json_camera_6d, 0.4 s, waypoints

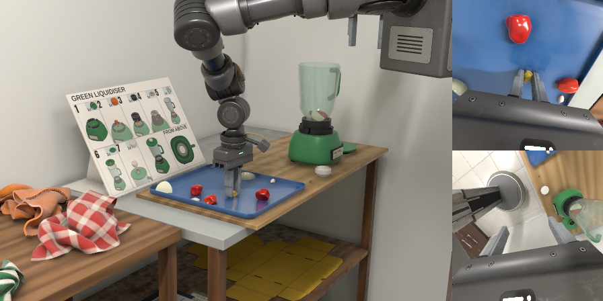R 369 -284 1538, -1 96 27, -64 -21 74, 82. L 17 105 1520, -1 96 27, -63 20 -75, 17. Camera 534, 1 -96 -26
{"right": {"position": [0.369, -0.284, 1.538], "rotation": [-0.764, 0.165, -0.623, -0.645, -0.209, 0.735], "gripper": 0.082}, "left": {"position": [0.017, 0.105, 1.520], "rotation": [0.778, 0.177, -0.603, -0.629, 0.198, -0.752], "gripper": 0.017}}

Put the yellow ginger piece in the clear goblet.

{"right": {"position": [0.369, -0.284, 1.538], "rotation": [-0.765, 0.164, -0.622, -0.643, -0.209, 0.736], "gripper": 0.082}, "left": {"position": [0.017, 0.099, 1.519], "rotation": [0.777, 0.178, -0.604, -0.629, 0.199, -0.751], "gripper": 0.009}}
